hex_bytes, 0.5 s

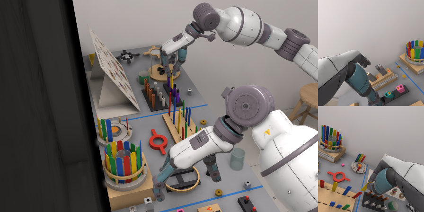R 45 736 1185, -8 100 -2, -98 -8 -16, 0, tips 21 50 153, 25 67 155, 9 55 80. L 65 644 543, 0 100 0, 96 0 27, 119, tips 22 14 152, 30 -130 154, 6 -130 154. Base. Camera 975, 0 61 79, 100 1 0

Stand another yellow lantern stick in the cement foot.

910D3C9BF7DD8365DAFFF80C801809800800800800800800800800800800800800000800800800800800800800800800800800800
